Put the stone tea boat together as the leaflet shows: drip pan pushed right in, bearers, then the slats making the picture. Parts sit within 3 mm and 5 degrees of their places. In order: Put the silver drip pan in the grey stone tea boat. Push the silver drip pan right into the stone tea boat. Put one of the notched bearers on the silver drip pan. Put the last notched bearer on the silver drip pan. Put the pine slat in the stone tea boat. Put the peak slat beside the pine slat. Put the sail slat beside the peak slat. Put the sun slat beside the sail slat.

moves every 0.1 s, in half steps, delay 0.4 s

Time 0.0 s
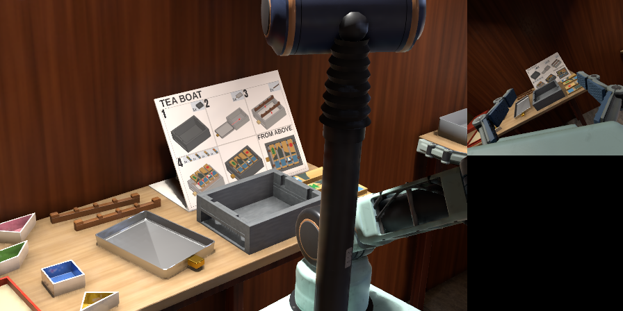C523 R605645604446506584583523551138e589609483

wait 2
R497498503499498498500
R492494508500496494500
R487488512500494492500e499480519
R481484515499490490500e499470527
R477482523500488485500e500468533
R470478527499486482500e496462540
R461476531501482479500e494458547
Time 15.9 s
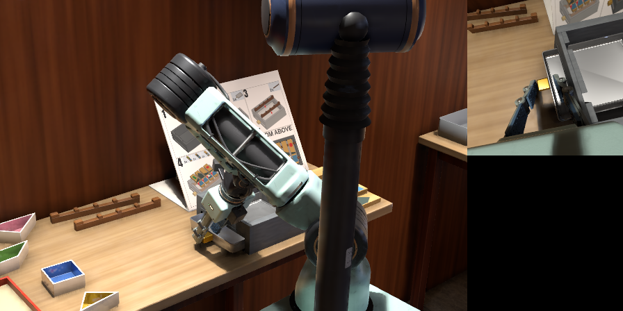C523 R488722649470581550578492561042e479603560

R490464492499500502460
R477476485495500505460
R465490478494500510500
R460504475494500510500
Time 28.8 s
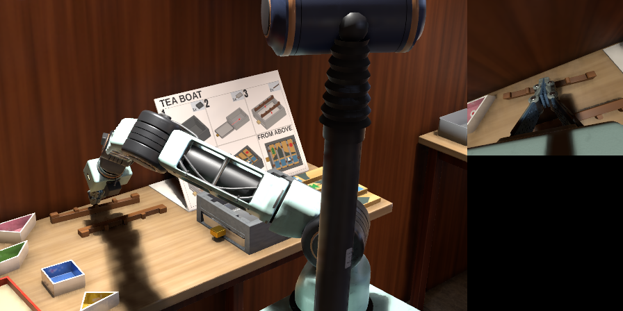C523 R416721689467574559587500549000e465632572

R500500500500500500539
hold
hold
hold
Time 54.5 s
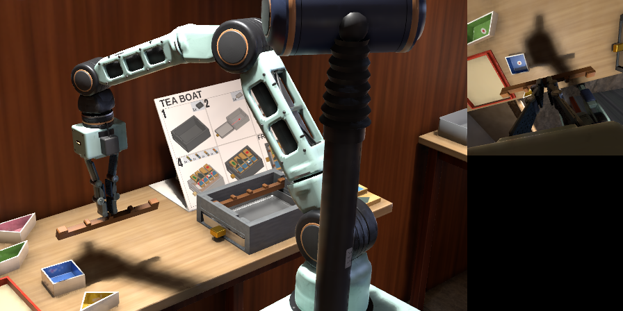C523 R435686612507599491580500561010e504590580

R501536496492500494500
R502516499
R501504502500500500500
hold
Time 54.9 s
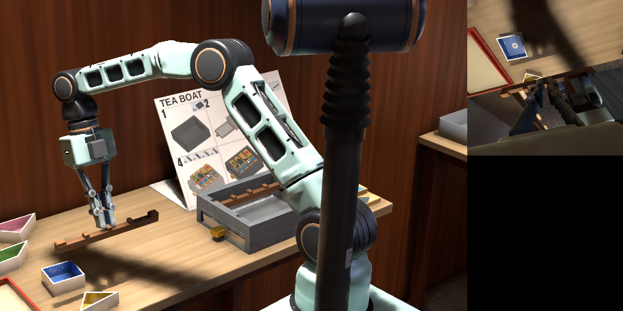C523 R435690606520594473579500562010e495601588

hold
hold
B500498500
B500495500
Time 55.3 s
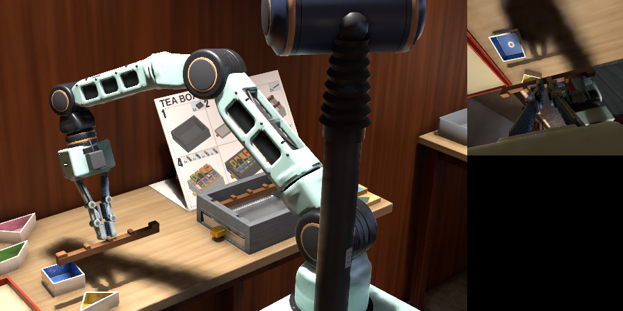C523 R435696605525591468579500561010e492606590

B499492500
B499489500
B499486500
R500500500 B498483500
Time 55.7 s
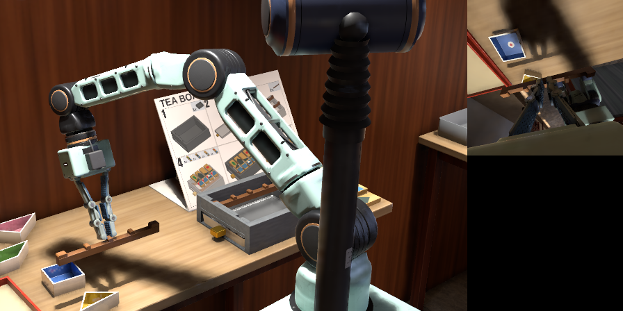C523 R435696605525591468579500562010e492606590

B498480500
B498478500
B498476500
B497473500
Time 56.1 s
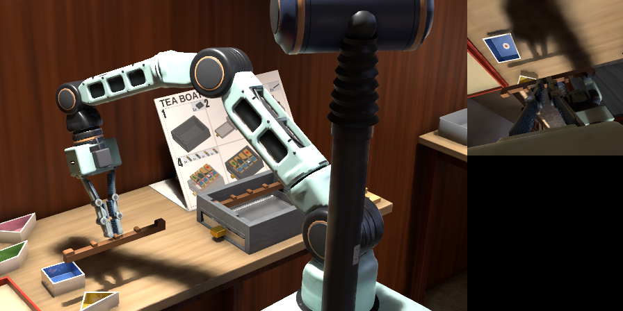C523 R438696607525592468579500562010e496606593

B497471500
B497469500
B497468500
B497466499
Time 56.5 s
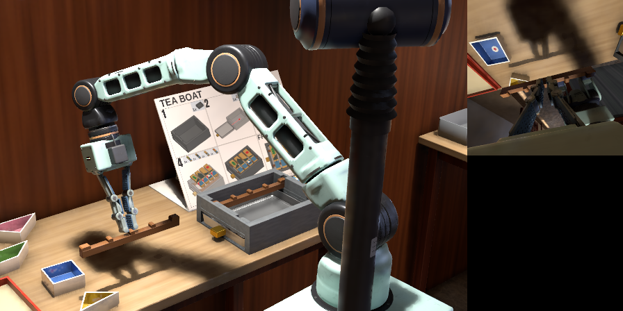C523 R445696613525592468579500562010e504606598

B497465499
B497464500
B497463500
B497462500
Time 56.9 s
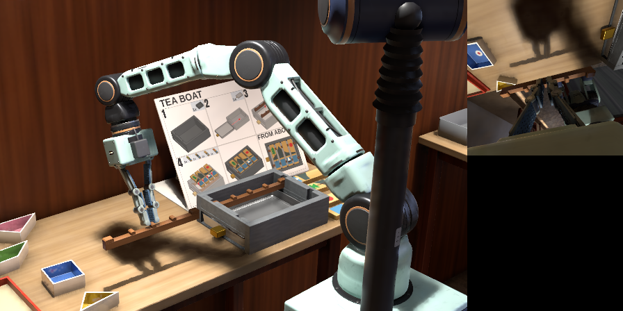C523 R457696622525591468579500562010e515606606

B496461500
B496461500
B496461500
B497461500
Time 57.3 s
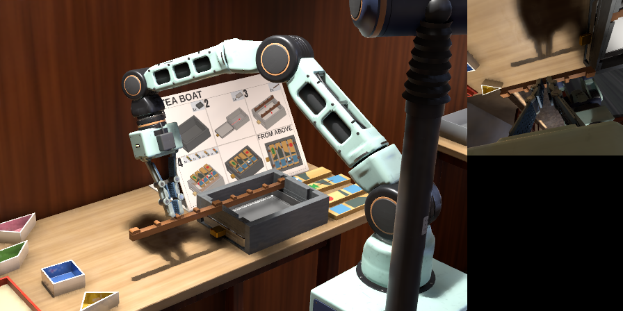C523 R470696631525591468579500561010e528606616

B497462500
B496462500
B496464500
B497465500
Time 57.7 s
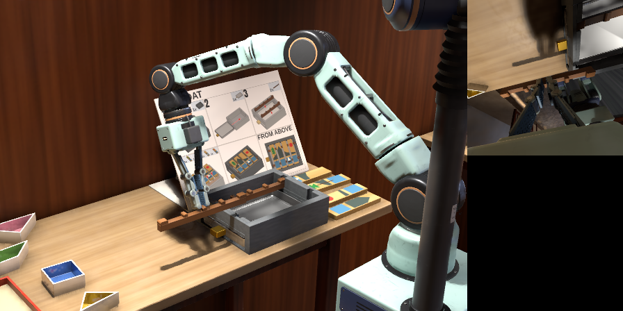C523 R484696642525592468579500561010e542606626

B497466500
B497467499
B497469499
B497471500
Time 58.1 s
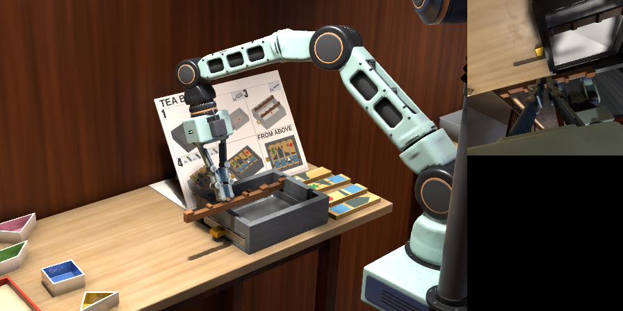C523 R496696651525591468579500561010e555606636

B498473500
B498475500
B498477500
B498479500
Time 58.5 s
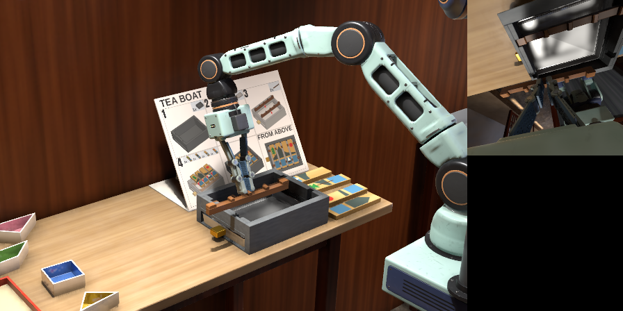C523 R510696661525592468579500561010e567606645

B498482500
B499485500
B499488500
B499491500
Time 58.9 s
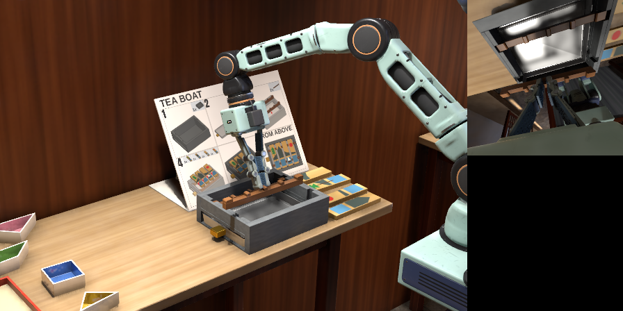C523 R519696667525591468579500561010e576606652

B499494500
hold
hold
hold
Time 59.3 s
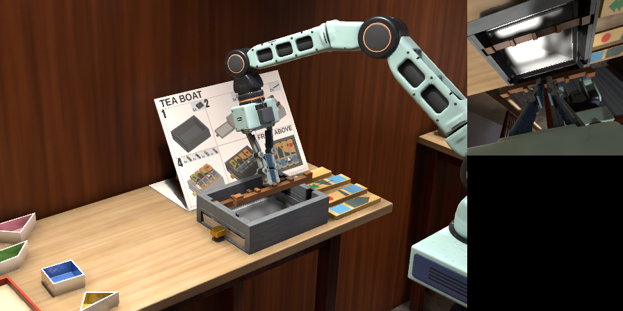C523 R524696671525592468579500561010e582606656

R502512501
R503524503
R503526505
R503522503
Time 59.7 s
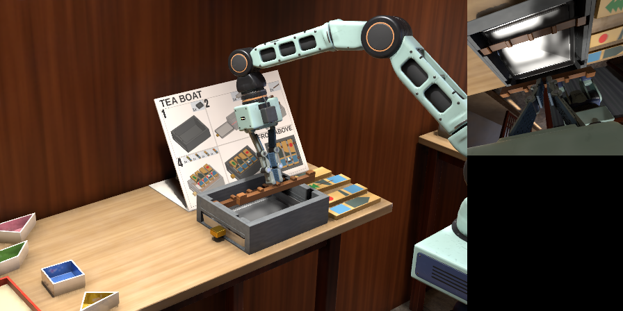C523 R526696672525591468579500561010e583606657

R502514501
R501508502
hold
hold
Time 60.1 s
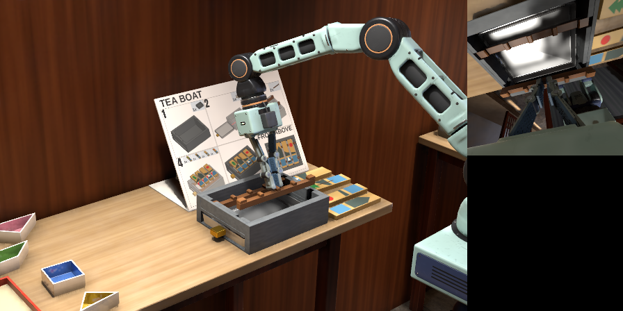C523 R526699673525591468579500561010e583607658

hold
hold
hold
R499498498
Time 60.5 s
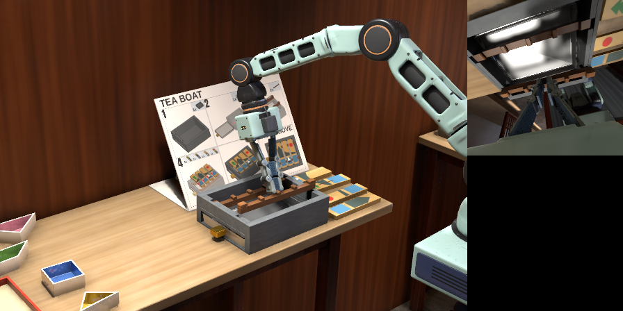C523 R526702673525591468579500561010e582608658

R498498492502498501500
R497496490
R497498490502498501500
R498502494
R498504499
R498508501
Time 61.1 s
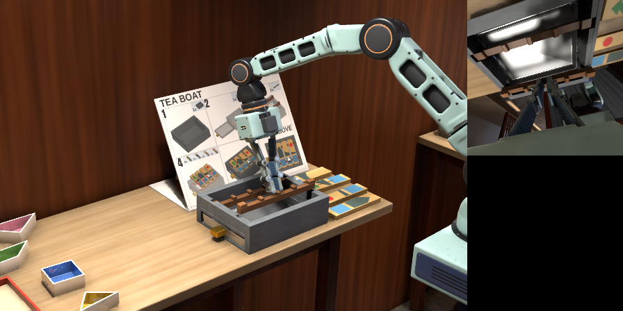C523 R526702672524592469579500562010e583607658

R500512500
R500512500
R500510500
R500510500
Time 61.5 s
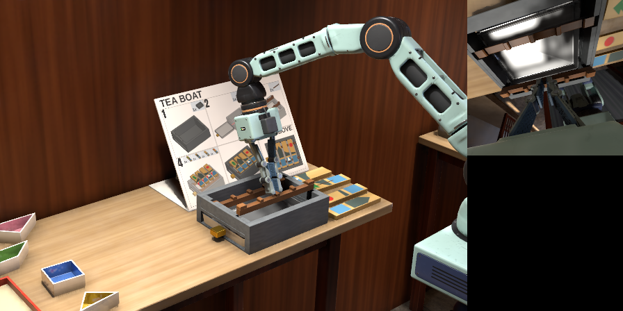C523 R526702671524592470578500562010e583606657

R500512500
R500512500
R500510500
R500510500
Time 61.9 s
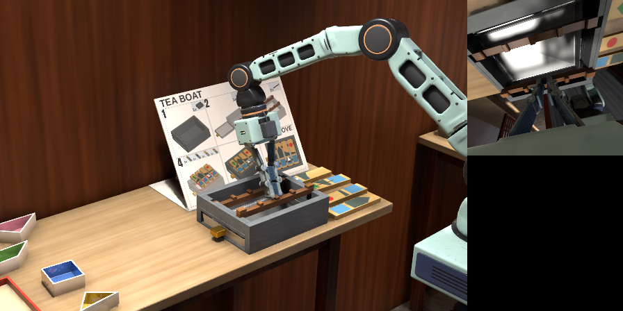C523 R526705671524592470578500562010e582607657

R500510500
R500512500
R500512500
R502512499
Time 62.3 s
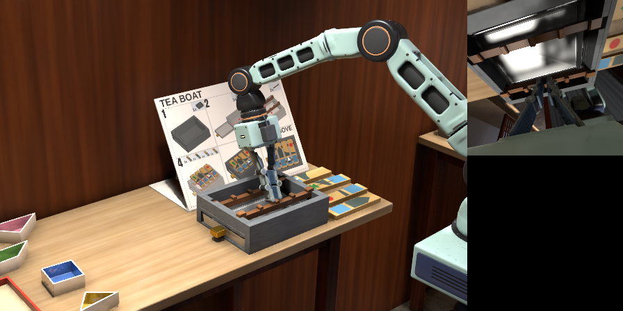C523 R526708671524592470578500562010e582608658

R502510499
hold
R500500500
hold
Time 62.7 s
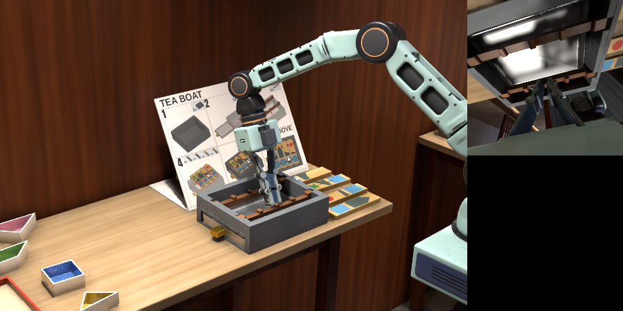C523 R526710671524592470578500562010e581609658

hold
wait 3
R501500502500500500513
hold
hold
